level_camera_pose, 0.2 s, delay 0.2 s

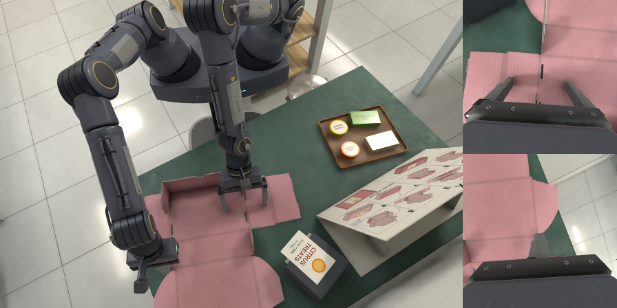R -238 810 116, 3 98 -20, -99 0 -15, 0. L -32 868 301, 7 88 -48, -99 0 -14, 110. Base. Camera 886, -7 87 48, 100 8 0
R440702279503598480401500485000 L492717325507588452401500486110 B500500500

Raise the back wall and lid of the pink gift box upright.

R440707283503598478401500485000 L492721325507587451401500485110
